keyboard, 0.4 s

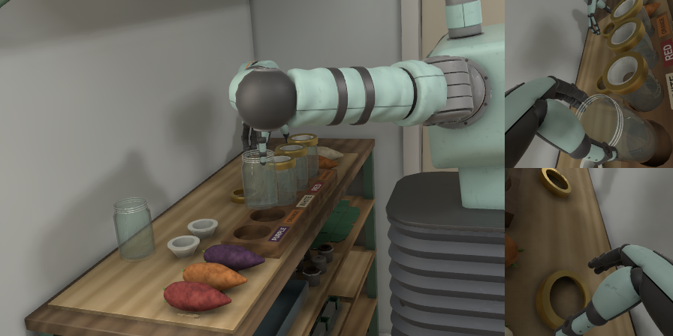R 27 481 1693, 0 100 0, -88 0 -48, 81, tips 13 -10 103, 18 88 105, 3 89 106. L -22 362 1246, 0 100 0, 31 0 -95, 61, tips 13 -3 105, 17 -77 106, 3 -76 105. Base. Camera 539, -3 30 95, 100 9 0

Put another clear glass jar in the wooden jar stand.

R> x1 L> d9 f7 s2 q1 x14
